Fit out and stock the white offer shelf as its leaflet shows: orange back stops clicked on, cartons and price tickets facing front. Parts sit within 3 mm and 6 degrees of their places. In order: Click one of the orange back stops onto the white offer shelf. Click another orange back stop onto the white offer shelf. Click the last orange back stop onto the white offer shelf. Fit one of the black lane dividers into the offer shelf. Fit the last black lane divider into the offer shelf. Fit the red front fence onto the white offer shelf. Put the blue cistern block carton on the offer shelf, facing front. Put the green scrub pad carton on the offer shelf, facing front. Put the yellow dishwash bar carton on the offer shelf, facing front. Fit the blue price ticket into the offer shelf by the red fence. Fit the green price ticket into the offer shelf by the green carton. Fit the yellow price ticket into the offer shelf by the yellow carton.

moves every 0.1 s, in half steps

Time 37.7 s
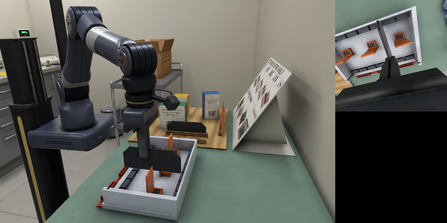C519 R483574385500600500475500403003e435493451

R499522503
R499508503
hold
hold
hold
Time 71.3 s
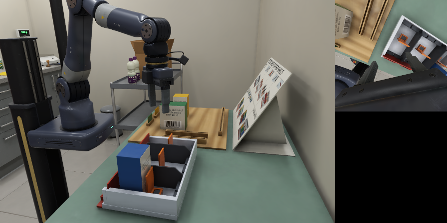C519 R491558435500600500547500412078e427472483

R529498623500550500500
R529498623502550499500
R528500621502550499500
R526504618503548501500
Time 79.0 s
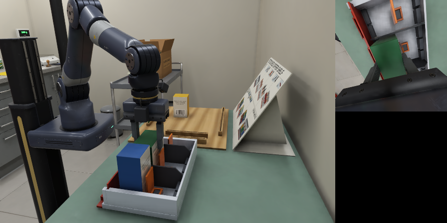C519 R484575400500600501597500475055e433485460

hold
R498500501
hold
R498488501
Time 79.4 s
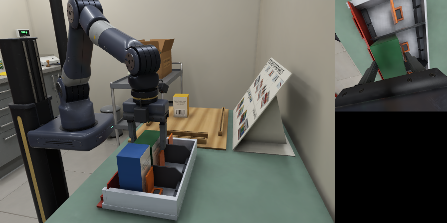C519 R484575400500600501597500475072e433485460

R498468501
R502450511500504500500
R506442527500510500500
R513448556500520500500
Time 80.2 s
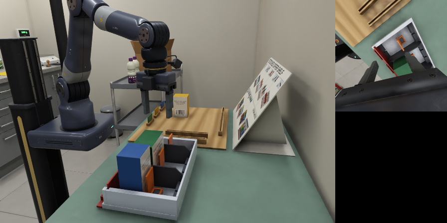C519 R491561428500600500582500443072e429475477

R527498624500544500500
R528498621502544499500
R528500621502544499500
R528500621502544499500
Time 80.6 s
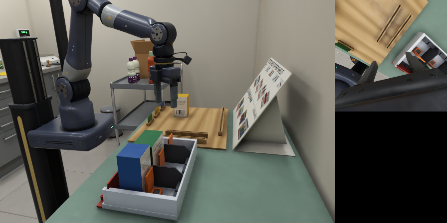C519 R497561455500600500559499420075e426471489

R528500621502544499500
R528498621503544501500
R530498620501544502503
R530500620500544500500
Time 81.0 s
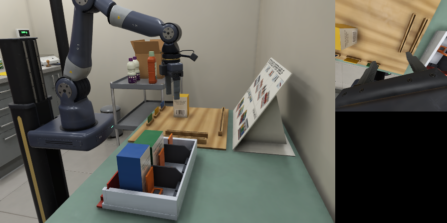C519 R503561481500600499530499405078e426470498

R528500621502544499500
R527500619503544501500
R528500614503542501500
R526506608502540499500
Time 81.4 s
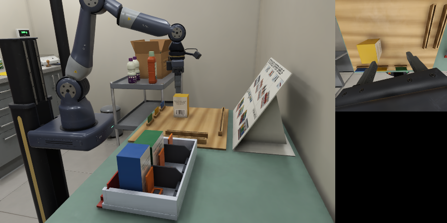C519 R509561507500600500498500400078e430471505

R523512600502536499500
R521518578502528499500
R513524549502518499500
R506520523502510499500
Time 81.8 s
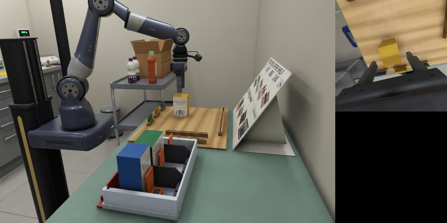C519 R513566522500600500480500402078e435473511

R499510506
hold
hold
hold
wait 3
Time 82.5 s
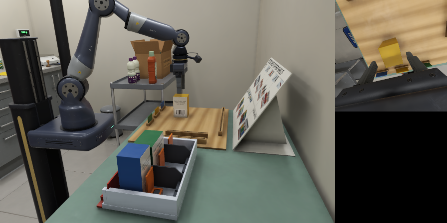C519 R512566522500600500479500402078e436473511

R499498496
hold
R499500498
hold
R497502499
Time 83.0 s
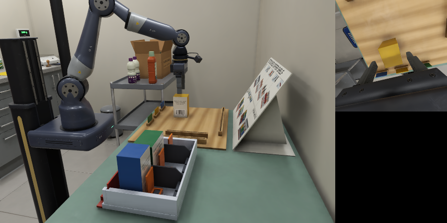C519 R513567522500600500479500402078e436473511

R497512499
R498524501
R500536500
R499540498
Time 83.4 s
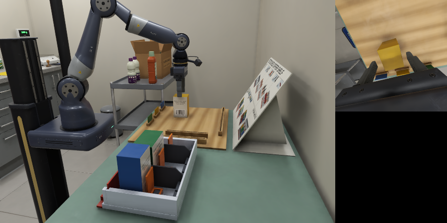C519 R513570522500600500479500402078e438475511

R496536498
R497528499500500500472
R499518498
R499506498
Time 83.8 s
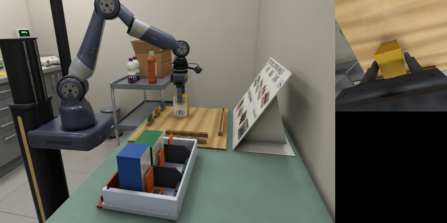C519 R513578522500600500479500402063e441476512

R499500498
hold
hold
R499480498500500500493
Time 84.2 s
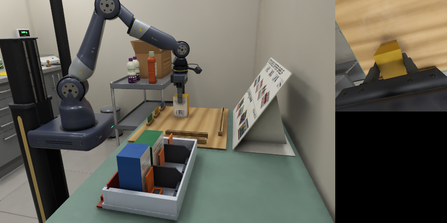C519 R513578522500600500479500402056e441476512

R497458495500498500504
R493430483502492499500
R491412465502486499500
R485410438500474500500
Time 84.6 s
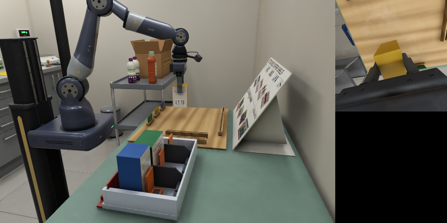C519 R511563517500600501487501401056e434473509

R478422413498462501500
R475442399500456500500
R474458390500452500500
R471472385499448498500
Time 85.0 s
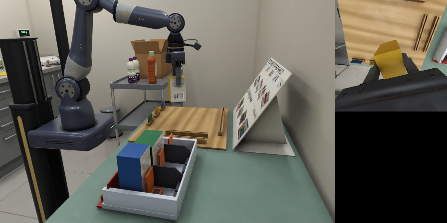C519 R507551494500600501521501402056e426469503

R472480382497446499500
R469488379498446501500
R470494380498446501500
R470498380500446500500
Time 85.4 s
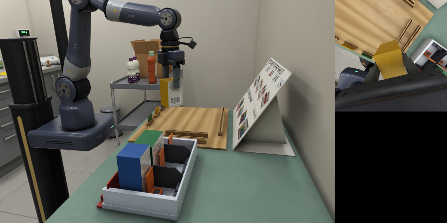C519 R500549469500600501559501419056e423469497

R472498379499446498500
R472498379499448498500
R472500382498448501500
R473504388498450501500
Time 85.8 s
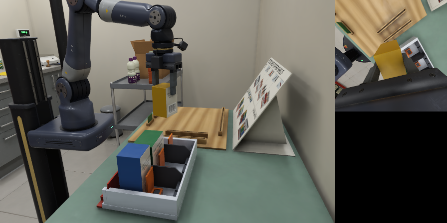C519 R495549443500600501585501447056e425470488

R474508397497454499500
R478514409499460498500
R482520426500466500500
R490528456498478501500
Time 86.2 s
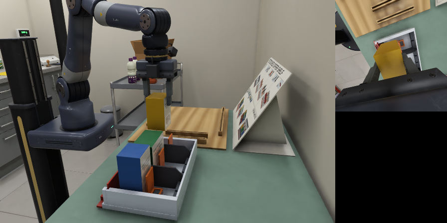C519 R490553425500600501596500473056e427474479

R495530482
R496520498500498500500
R497508499
hold
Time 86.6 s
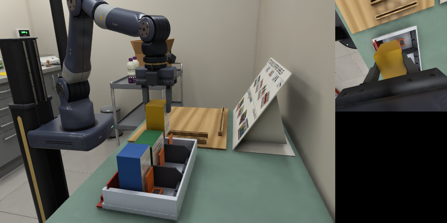C519 R490557424500600501597500475056e429475477

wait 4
R499498503
hold
R498498504
hold
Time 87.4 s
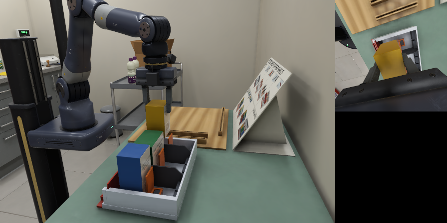C519 R490558424500600501597500475056e429475477

hold
R500504500497500499500
R500512500
R498528501
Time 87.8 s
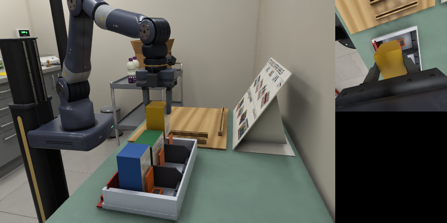C519 R490559424500600499597500475056e429475477

R498544501
R498552501
R498550501
R498542501
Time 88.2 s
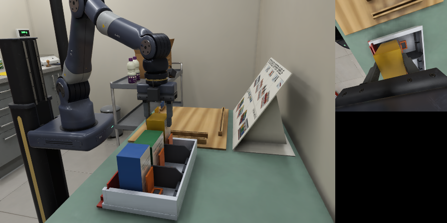C519 R490570424500600500597500475056e431477475

R498530501
R498520501
R498514501
R498508501
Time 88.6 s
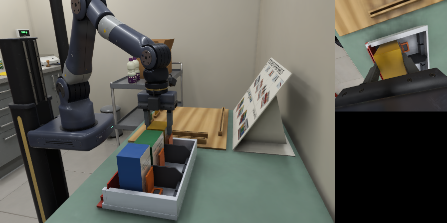C519 R490576424500600499597500475056e433478473

hold
hold
R499500498498500501500
R499500498497500502500
R499502498
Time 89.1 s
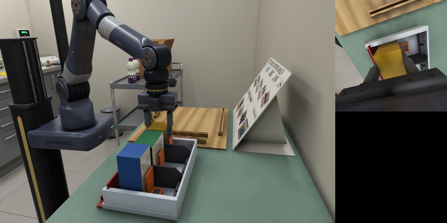C519 R490576424500600499597500475056e433478473

hold
hold
R499504498497500499516
hold
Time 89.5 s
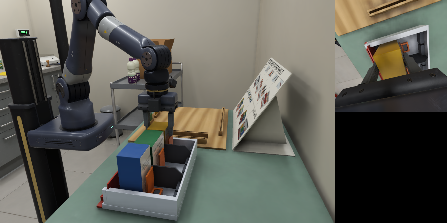C519 R490577424500600498597499475067e433478473

R497500499498500501500
hold
R498488501
R500470500
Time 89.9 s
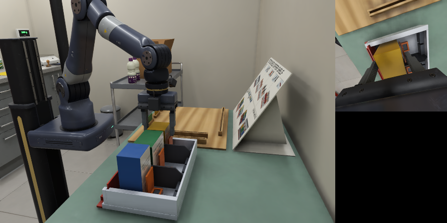C519 R490575424500600498597500475072e433478474

R499452510500504500500
R498444530502510499500
R500452560503522498500
R497470593504534499500
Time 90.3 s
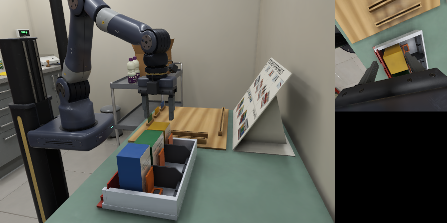C519 R490565434500600499593500464072e429474479

R498484616506542498500
R498492624507544496500
R498498624507544496500
R498500624507544496500
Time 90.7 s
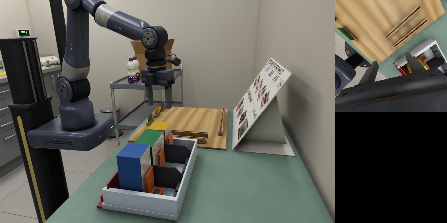C519 R490564460503600503577499436072e421469491

R498500626507546496500
R498498624507546496500
R499498621506544494503
R500500623506544494500
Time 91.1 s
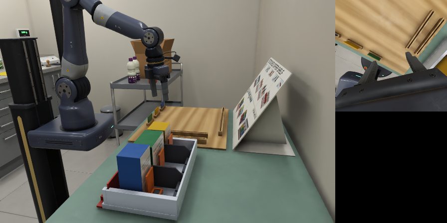C519 R490564487508600504551499414075e413466501

R501500624506546494500
R501500624504546492500
R501500620503542493500
R500504615503542493500
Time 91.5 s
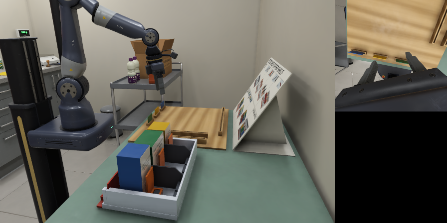C519 R490564513514599502520499402075e408465506

R501508610503540493500
R500514608503540493500
R502522600503536493500
R502530590501532494500
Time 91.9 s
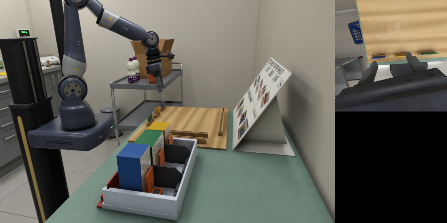C519 R490568536519598497491499400075e411465510

R502540578502528496500
R501552562502524496500
R499554542501516497500
R497546521502508499500
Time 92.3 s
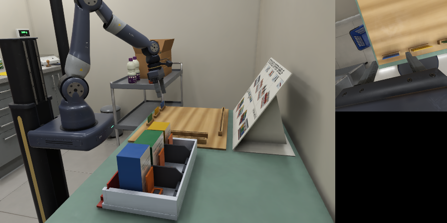C519 R490578548520598494476499403075e419468518

R497532507
hold
hold
hold
hold
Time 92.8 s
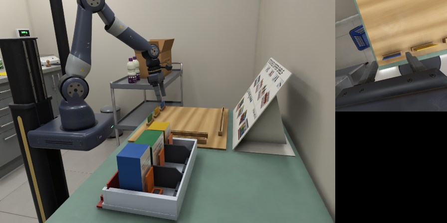C519 R490581548520598495475500403075e422469520

hold
R501500497
hold
R501498497
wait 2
R499518498
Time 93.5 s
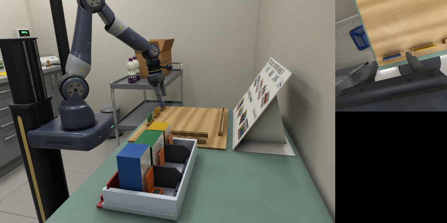C519 R490581548520598495475500403075e422469520

R500536500
R499544498
R499538498499500498475
R499524498
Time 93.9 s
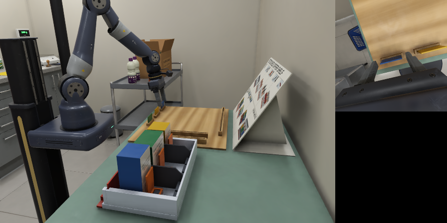C519 R490590548520598495475500403075e427471523

R497510499
hold
hold
hold
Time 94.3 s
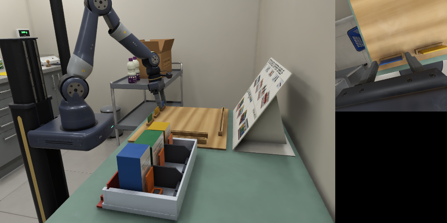C519 R490591548521598494475500403068e428472523

hold
hold
hold
R499482498
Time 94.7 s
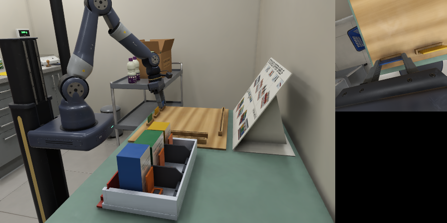C519 R490591548521598494475500403055e428472523

R501462497500500500494
R498446489
R494440473
R487454434
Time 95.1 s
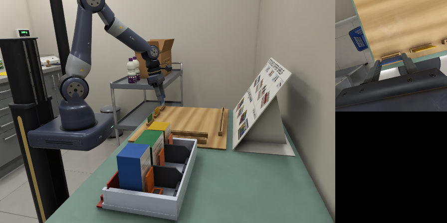C519 R490581545521598495475500403055e421468518

R480476398
R478490380
R475496377
R475500377
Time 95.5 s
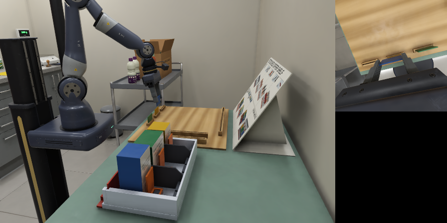C519 R485577522521598495475501403055e411465509

R474500375
R475500377
R475500377
R474500375
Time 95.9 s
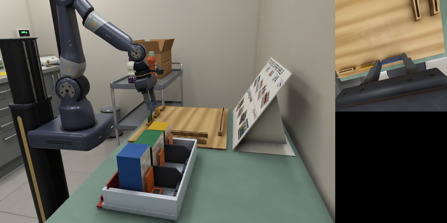C519 R480578495521598496476501403055e405464504

R477500376
R477500376498502501500
R477502376
R476502374
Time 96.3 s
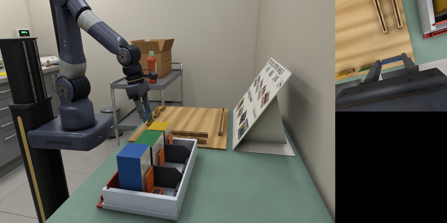C519 R475578469521598496475501403055e406465500

R476500374
R477500376
R478500377
R478502377
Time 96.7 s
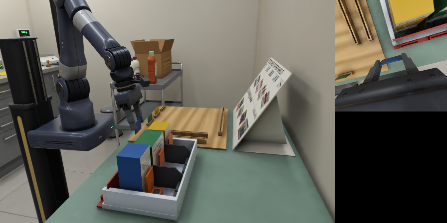C519 R471577443521598496475501403055e411467490

R476502374
R477500376
R477500376
R477502376
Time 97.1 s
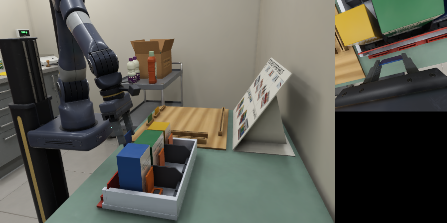C519 R466577416521598495475501403055e415471476

R477502376
R477502379
R478504385
R483514406
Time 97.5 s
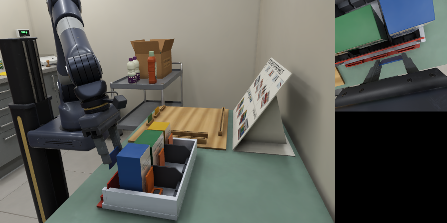C519 R461578390521598496475501403055e417479459

R488524431
R493532464
R498534489
R499522503
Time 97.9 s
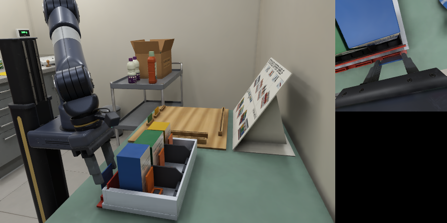C519 R459584380521598495475500403055e418486451

R499508503
hold
hold
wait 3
R501500504
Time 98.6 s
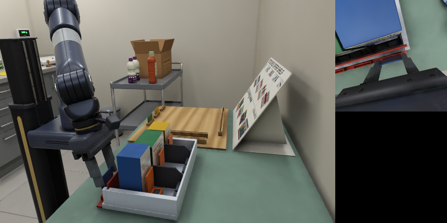C519 R459586380521598495475500403055e419486451

hold
hold
hold
R498504501500498500500
